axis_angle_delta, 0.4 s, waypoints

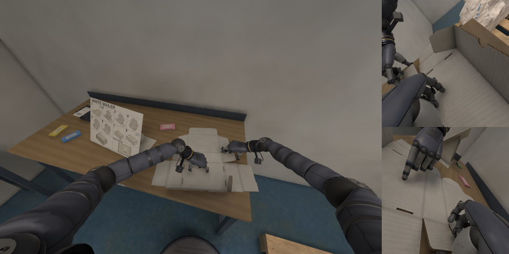R 594 -178 819, 7 22 -97, 29 93 24, 30, tips 16 16 107, 16 78 108, 6 43 74, -10 40 66, -21 39 60. L 480 -2 816, 2 0 -100, -2 100 0, 53, tips 15 0 124, 15 -93 126, 6 -44 74, -9 -40 66, -21 -39 59. Base. Head 6 43. Camera 128 8 1482, 72 7 -69, 10 -100 0

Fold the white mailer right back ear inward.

right position: 0.2 3.7 4.1; rotation: 0.96 -0.28 -0.01 6.9; gripper: 2.9; thumb: 0.0 0.1 0.0; index: 0.0 0.0 0.0; middle: 0.0 0.0 0.0; ring: 0.0 0.0 0.0; little: 0.0 0.0 0.0
left position: -0.2 1.1 -2.4; rotation: 0.96 0.28 0.03 3.2; gripper: 3.8; thumb: 0.0 0.0 0.1; index: 0.2 2.0 0.1; middle: 0.0 0.0 -0.1; ring: 0.0 0.0 0.0; little: 0.0 0.0 -0.1
base: 0.0 0.0 -0.1
